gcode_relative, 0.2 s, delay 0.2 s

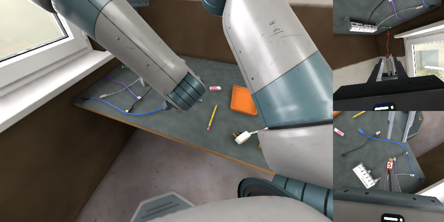R 693 -57 1057, -10 -1 -100, -22 98 1, 7. L 573 -75 1055, 98 17 -12, -17 99 1, 38. Camera 130 -24 1252, 64 -18 -74, -28 -96 0

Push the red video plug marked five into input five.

T1 G91 G1 X-0.3 Y0.5 Z0.3 A0.0 B0.0 C0.0 S0.1
T2 G91 G1 X20.1 Y4.1 Z0.4 A0.0 B-0.2 C0.0 S37.7
